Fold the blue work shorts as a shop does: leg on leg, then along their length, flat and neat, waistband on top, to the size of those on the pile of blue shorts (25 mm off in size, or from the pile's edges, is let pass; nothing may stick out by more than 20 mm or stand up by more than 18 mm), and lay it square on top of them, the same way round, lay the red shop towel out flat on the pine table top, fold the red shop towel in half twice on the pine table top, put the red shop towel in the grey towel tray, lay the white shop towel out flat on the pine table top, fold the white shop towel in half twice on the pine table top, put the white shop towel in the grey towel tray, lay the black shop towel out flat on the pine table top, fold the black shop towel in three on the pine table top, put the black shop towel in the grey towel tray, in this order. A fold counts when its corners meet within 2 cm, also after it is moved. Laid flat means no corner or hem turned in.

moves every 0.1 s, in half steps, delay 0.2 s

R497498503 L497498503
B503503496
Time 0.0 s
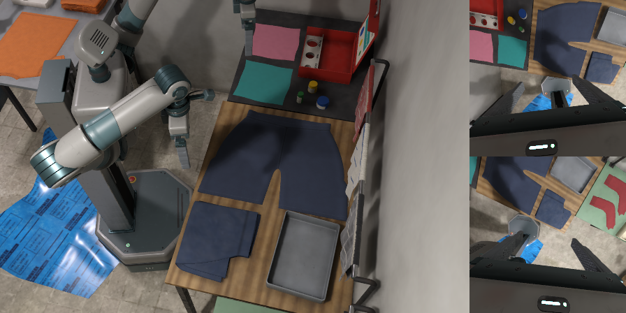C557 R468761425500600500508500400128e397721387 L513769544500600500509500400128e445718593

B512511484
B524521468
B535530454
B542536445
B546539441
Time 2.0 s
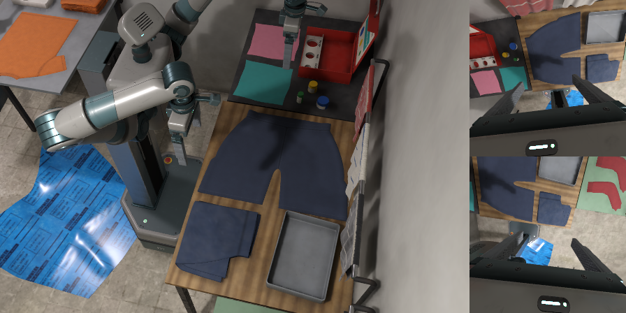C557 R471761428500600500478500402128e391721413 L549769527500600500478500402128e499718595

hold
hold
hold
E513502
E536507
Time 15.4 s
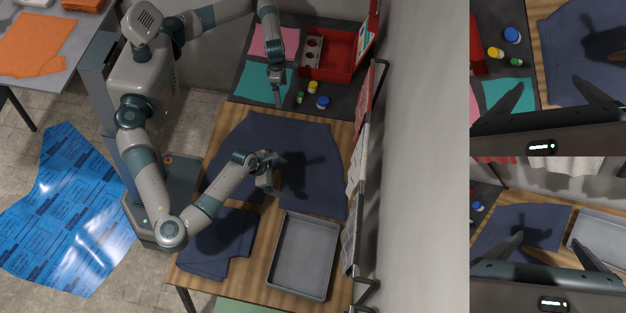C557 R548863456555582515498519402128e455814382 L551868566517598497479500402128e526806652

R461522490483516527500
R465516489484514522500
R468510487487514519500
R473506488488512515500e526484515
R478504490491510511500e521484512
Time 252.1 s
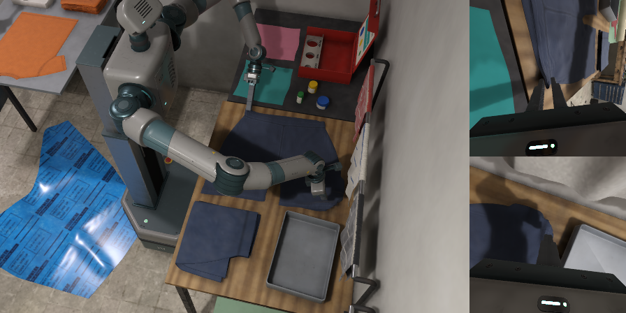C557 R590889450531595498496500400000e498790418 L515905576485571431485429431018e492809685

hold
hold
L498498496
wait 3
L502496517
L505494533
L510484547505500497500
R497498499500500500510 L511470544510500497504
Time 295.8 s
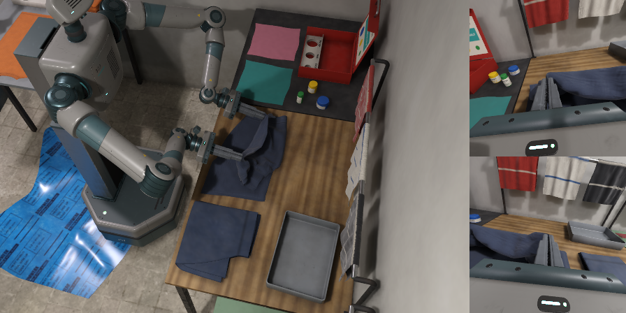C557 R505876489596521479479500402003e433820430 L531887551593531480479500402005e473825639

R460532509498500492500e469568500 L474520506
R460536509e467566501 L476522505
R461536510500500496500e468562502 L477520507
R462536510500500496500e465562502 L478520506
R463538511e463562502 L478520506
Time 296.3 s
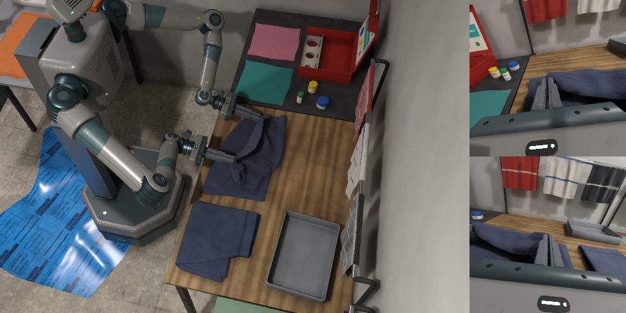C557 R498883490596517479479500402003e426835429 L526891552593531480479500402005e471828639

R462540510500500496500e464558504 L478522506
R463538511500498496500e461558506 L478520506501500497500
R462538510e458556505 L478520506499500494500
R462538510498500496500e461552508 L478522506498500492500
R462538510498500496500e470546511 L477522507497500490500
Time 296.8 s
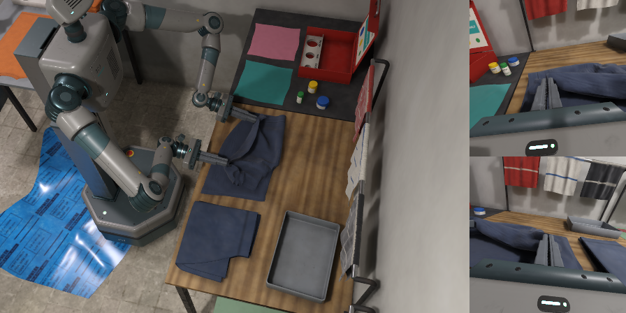C557 R490891493597514479479500402003e419847430 L522895554593531480479500402005e470832639

R462536510498500496500e466546512 L477520507497500486500
R461534510500500496500e460550509 L473520509497500484500
R465526511e463542507 L477514507497500484500
R472518507 L478510504496500488500
R484510503499500498500 L487504502498500492500
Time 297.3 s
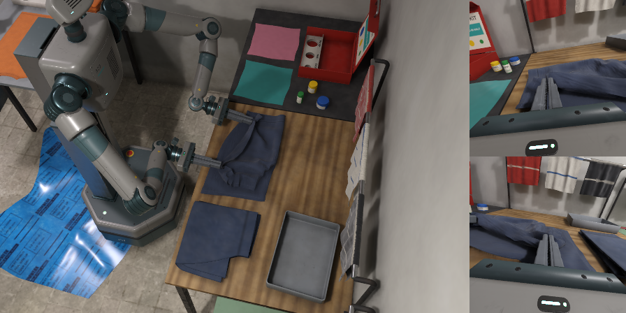C557 R483899494597511479479500402003e411857432 L518900555595522479479500402005e467839639

L492502502
hold
hold
R496498502
hold
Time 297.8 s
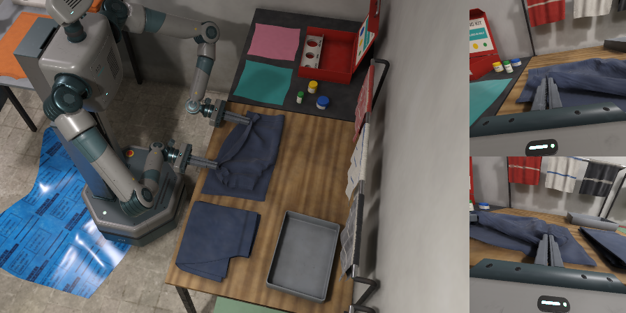C557 R480901495597510479479500402003e409859433 L516901556596517479479500402005e466842638

hold
hold
hold
L499498503
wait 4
R497498499500500500510 L498498501500500500508
R495500498500500500524 L498498501500500500521
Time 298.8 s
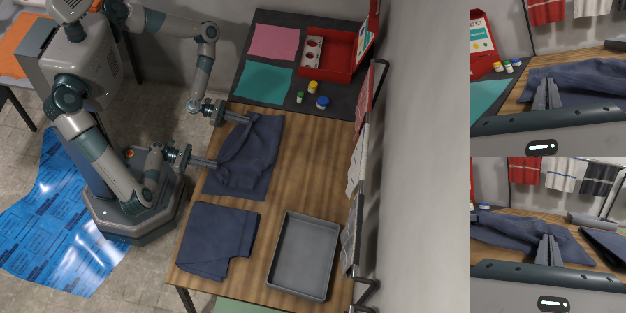C557 R480901495597510479479500402003e409859433 L516901556596517479479500402005e465842638

hold
R493500499500500500513 L496498500500500500514
R493500499
L496500502
hold
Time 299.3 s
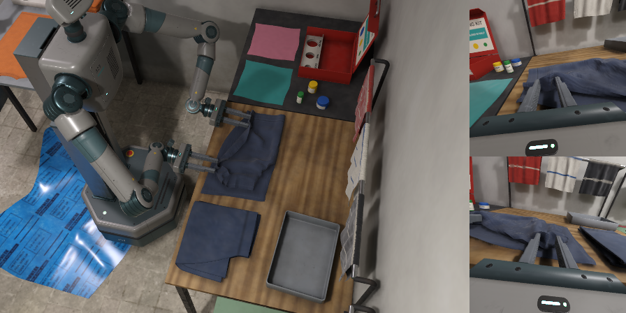C557 R480901495597511479479500402040e409859432 L516901556596518479479500402040e465842639

hold
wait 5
R479498503501500502500e482510495 L482498504e501498497
R461498508501500506500e464520491 L466496508501500502500
R440496509504500512500e455522486 L444494512501500506500
R436492509504500518500e453520481 L434492515504500512500
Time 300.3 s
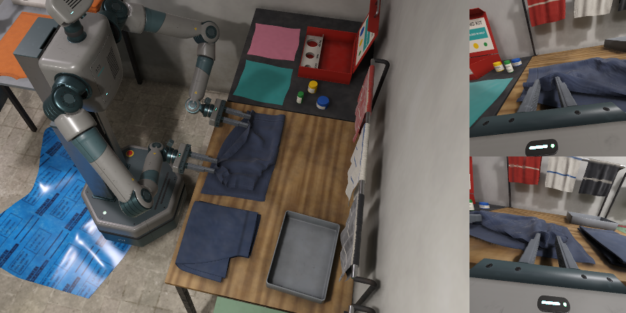C557 R478901495597511479479500402040e406861432 L515902557596518479479500402040e465842639

R445488505505500524500e457512476 L439488512503500519500
R462484501505500529500 L452484506506500526500
R475478494507500532500 L464476500506498530500
R483472493508500534500 L468472494507500532500
R484466490508500534500 L469466491507500532500
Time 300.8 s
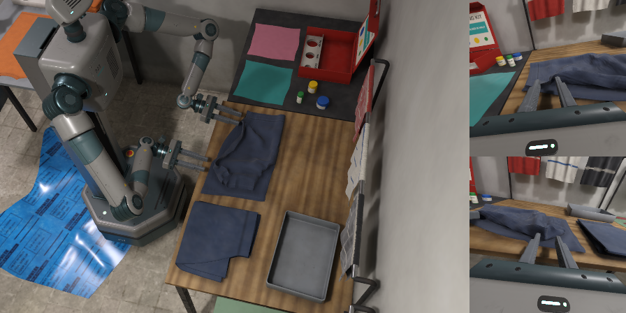C557 R467900496594527479478500402040e399863427 L503900559593529479479500402040e466839643

R486462489508500534500 L471462487507500532500e523450502
R487460487508500534500 L475460486507500532500e526446494
R488462486507500537500 L482460482507500532500e528442489
R495466485507500537500 L488464481507500532500
R499470485507500537500 L491468482507500532500
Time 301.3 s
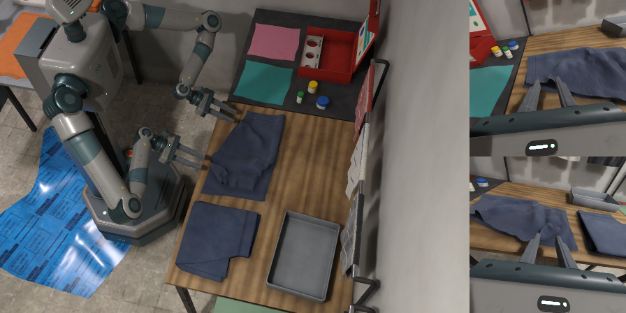C557 R465893494584550482478500402040e402855422 L498893557584551482479500402040e470829643

R504474485508500534500e530442474 L493470481507500532500
R508474485508500534500e536430473 L492468479507500532500
R514474482508500534500e536424473 L493468477507500532500
R519474480507500537500e532426475 L494468474507500532500
R522474478507500537500e524434477 L493468472507500532500
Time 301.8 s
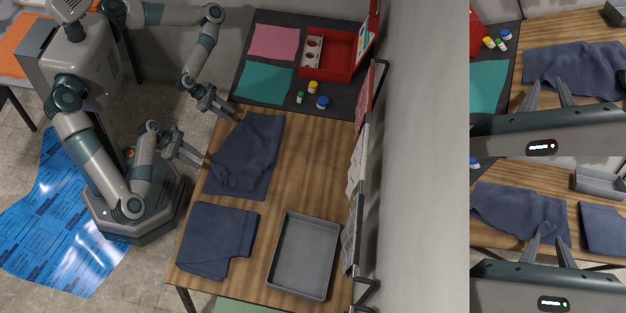C557 R465887491569571485479500402040e408843417 L496887552570570485479500402040e474818640

R525474479509500536500e522436480 L494466470507500532500
R529472477509500536500 L493466468507500532500
R531472476508500534500 L496466469507500532500
R527476478508500530500 L495470471505500529500
R519482484504500522500 L496476478503500521500
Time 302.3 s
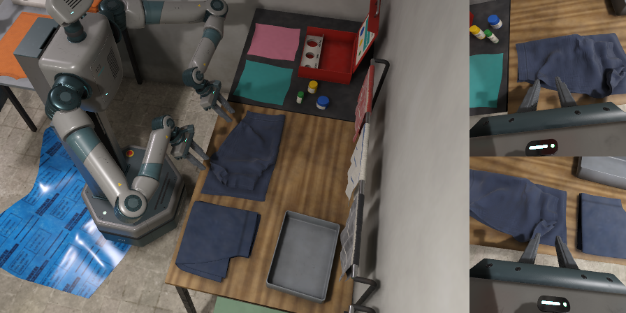C557 R471882486549587489479500402040e413829413 L496880546552585489479500402040e478808635

R511490490504500513500 L496486488502500513500
R504492498501500506500
hold
hold
hold
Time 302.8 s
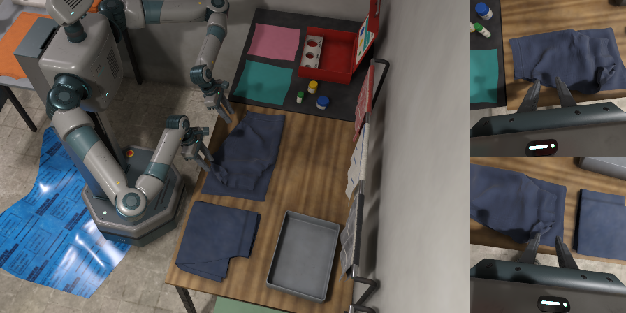C557 R475879483537593492479500402040e414825412 L495877543541591491479500402040e480804632

hold
hold
R498500501
L496498502
hold
hold
L498498501
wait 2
R502500504501502502500 L505500506501506502503
R504502504502506504503 L513500513502514504509
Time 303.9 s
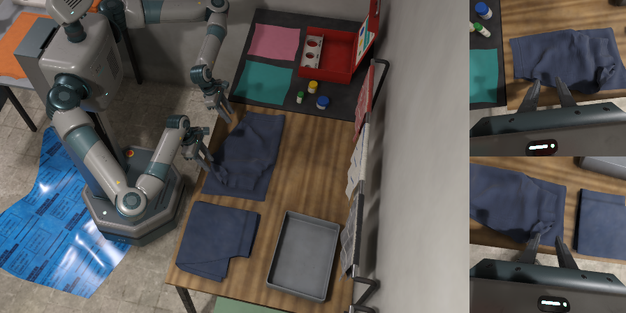C557 R475880483537593492479500402040e414825412 L495877543541591491479500402040e480804632

R507506505503510505500 L525502523503522505500e493482535
R510508506504512507500 L532506529505530506506
R512510505504514509500 L536506532506534508500
R512510507504514509500 L538508532506536508506
R512510505504514509500 L537508531506536508500
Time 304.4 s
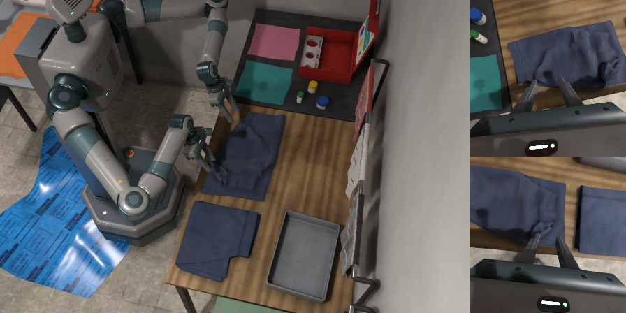C557 R476881484532594492473501404043e417826414 L500878547536592488464502407055e478801639

R512510505503514510503 L536510532506536508506
R512510505503514510500 L535510530506536508500
R510510506503514510500 L535510530506536508506
R509510505504514507500 L533510526506536508500
R509512505504514507500 L532510524506536508506
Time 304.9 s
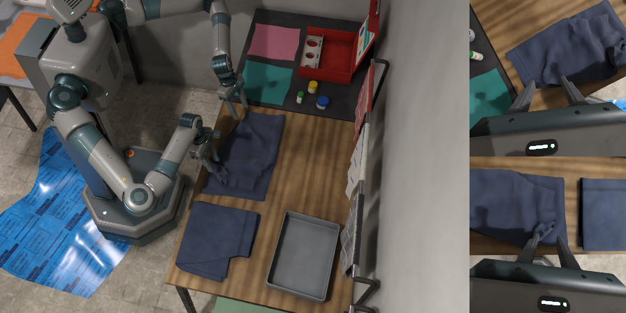C557 R479884485524597491462501408046e420828418 L509881554525595484439503421073e476799646

R509512505504514509500 L531510523506536508500
R509510505504514509503 L529510523506536508506e501496497
R509510505504516509500 L528512522506536508500e503496492
R507510505504514509504 L528512520506536508505
R507512505504514509500 L527514518508536507500
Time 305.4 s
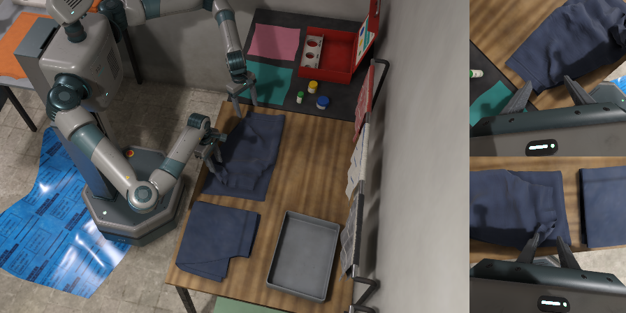C557 R482886486517598492453501412046e422829421 L515883558516597483422502437085e475798647

R505510506504514507500 L527516518508534507503
R507512505504514507500 L529518517509534505500
R507512505504512507500 L529520517508536503503
R507514505505510506500 L528520515510536502500
R507514505504510504500 L528522515509536500503
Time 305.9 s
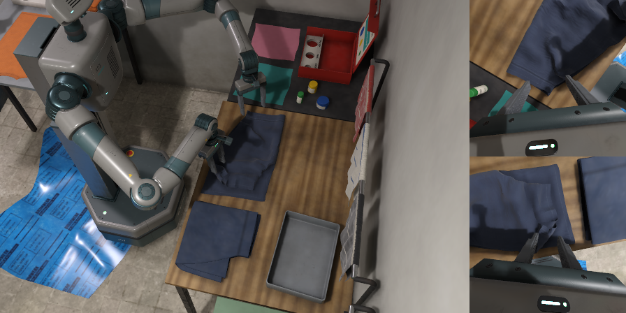C557 R483889487511599493445500417050e425830425 L521887562507599486409500459096e477799644

R504514504504512504500 L528524515509536500500
R504514504504512504500 L527526514509536500503
R504514504504510504500 L527526514509536500500
R505514506504510504500 L525528514509536500503
R505514506504510504500 L522530514509536500500
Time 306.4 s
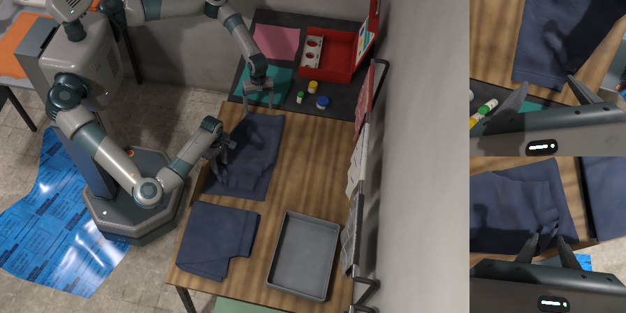C557 R485892488506600496438500421050e425832427 L527892565503600491401501484102e478802638

R503514505505512506500 L521530512511536499503e510514457
R503514505505512506500 L521530507511536499500e510514453
R502512504504510504500 L521530505509536500500e511514450
R502510504502508504500 L515526504507530501500e507518459
R499508503502506504500 L511520504506522499500
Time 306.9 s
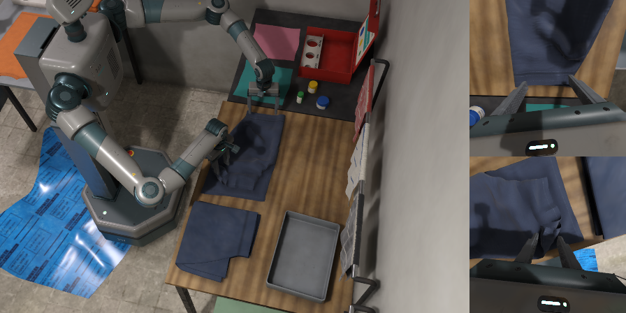C557 R486896489502600499432500426050e426835429 L533899567500600497401501511108e480805631

R499504503 L505510502504512498500
L501502502502506499500
hold
hold
L497498499
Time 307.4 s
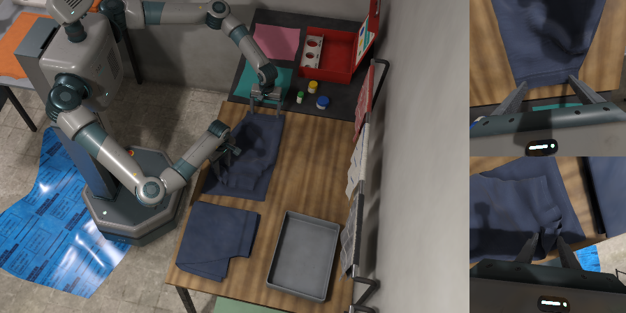C557 R486897489500600500430500428050e426835429 L534902567500600500402500521108e480806628

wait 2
L498502501
L498508501
L498516501
L498522501
L498526501
L497526499
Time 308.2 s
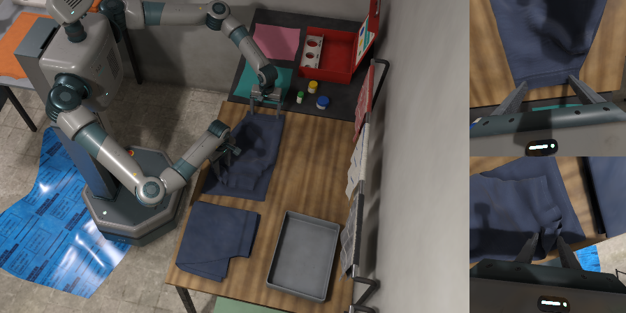C557 R486897489500600500430500428050e426835429 L534904567500600500402500521108e480808627

L497522499
L497516499
hold
hold
hold
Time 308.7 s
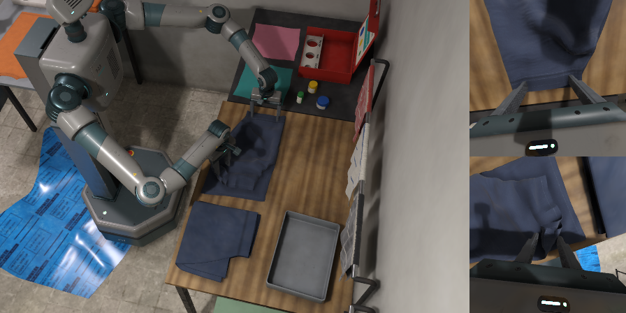C557 R486897489500600500430500428050e426835429 L534909567500600500402500521108e480811626

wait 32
R498504501
R500512500
R499522498
R501530497e499506503 L498502501
R501532497e498510505
R502532499e498510505
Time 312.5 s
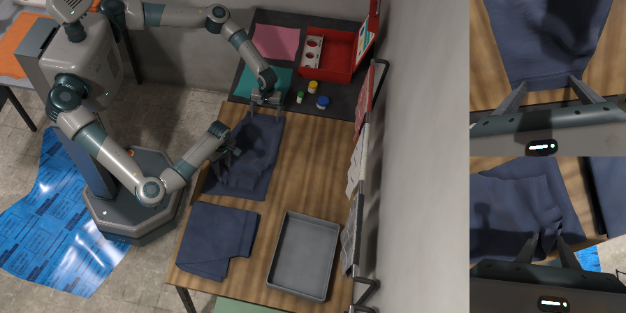C557 R487900489500600500430500428050e426837430 L534909567500600500402500521108e480811626

R500528500
R500522500
hold
hold
hold
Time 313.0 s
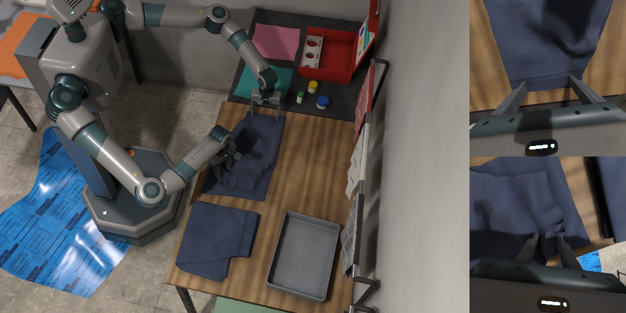C557 R487906489500600500430500428050e425838430 L534909567500600500402500521108e480811626

hold
hold
R498498501500500500490
R498498501500500500490
R500498500500500500490
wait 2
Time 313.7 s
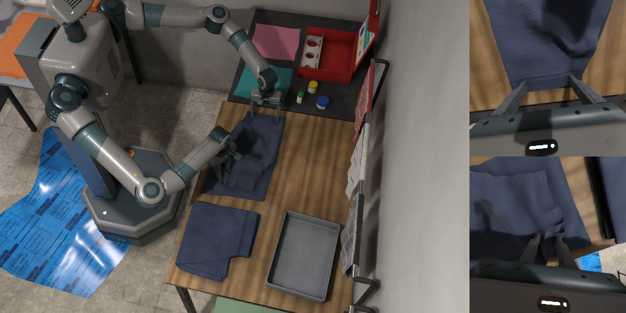C557 R487906489500600500430500428032e425838430 L534909567500600500402500521108e480811626

hold
R499498503500500500490
R499498503500500500490
R499500503500500500503
hold
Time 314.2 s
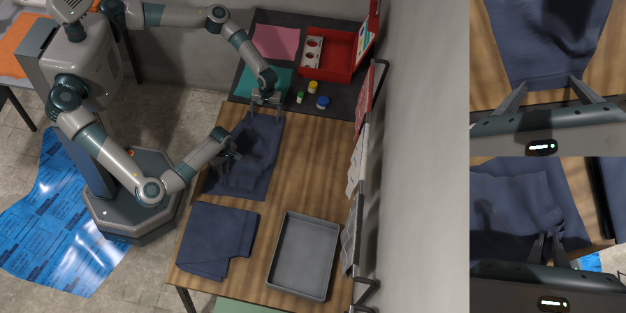C557 R487906489500600500430500428022e425838431 L534909567500600500402500521108e480811626

R498500501500500500490
R498498501500500500490
hold
hold
R498498501500500500493
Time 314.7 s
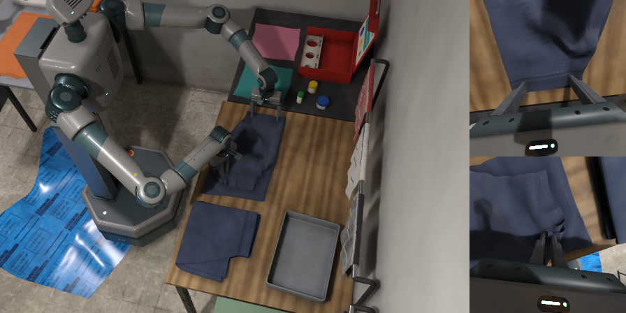C557 R487906489500600500430500428015e426839431 L534909567500600500402500521108e480811626

hold
hold
R500498500500500500503
R500498500499500498495
hold
hold
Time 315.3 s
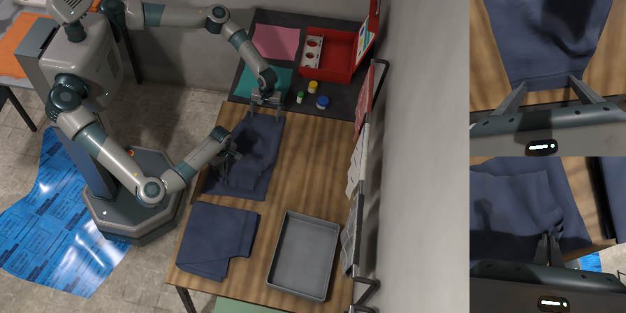C557 R487906489500600500430500428008e426838431 L534909567500600500402500521108e480811626

hold
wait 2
R496490500502504499500
R492480497504508498500
R488466493504514496500
R485458487506518495500
